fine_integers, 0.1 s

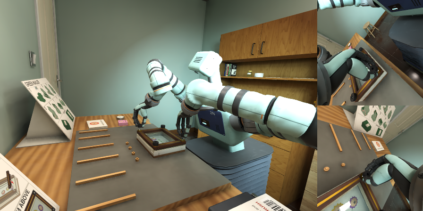R 529 -37 914, 0 0 -100, 46 -89 0, 15, tips 12 25 104, 21 53 105, 5 53 105. L 404 117 913, 0 0 -100, 9 100 0, 14, tips 13 -25 104, 21 -52 106, 5 -52 105. Base. Camera 749 594 1131, -43 -88 -19, -90 43 5
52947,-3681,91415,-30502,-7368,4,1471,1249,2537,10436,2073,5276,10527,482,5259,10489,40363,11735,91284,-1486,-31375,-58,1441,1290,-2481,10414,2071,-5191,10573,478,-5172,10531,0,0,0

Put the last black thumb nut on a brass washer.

53016,-3800,91376,-30500,-7369,8,22,1383,3520,10152,1901,4773,10327,475,4806,10300,40431,11615,91338,-1488,-31373,-55,15,1383,-3591,10121,1948,-4614,10381,464,-4614,10321,7,-13,-5
